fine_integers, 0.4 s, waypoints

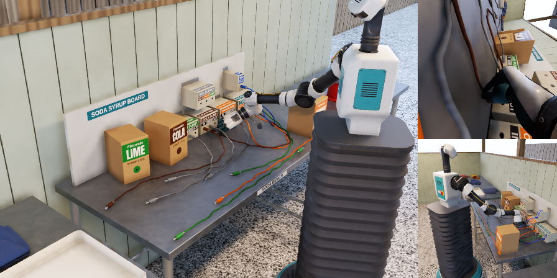R 576 -457 14, 65 -23 -73, 46 88 13, 0, tips 14 39 126, 16 56 127, 6 43 74, -10 41 66, -22 39 60. Base. Camera 319 1708 1053, 13 -89 -44, -99 -15 1
57572,-45741,1446,6210,23018,-754,0,1373,3888,12612,1591,5577,12667,627,4342,7397,-997,4067,6577,-2160,3916,5979,0,0,0

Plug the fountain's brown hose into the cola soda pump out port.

57599,-45756,1381,6211,23025,-747,0,1704,6186,11687,2026,3339,11760,628,4350,6875,-993,4064,6057,-2007,3922,5456,-3,-5,-5
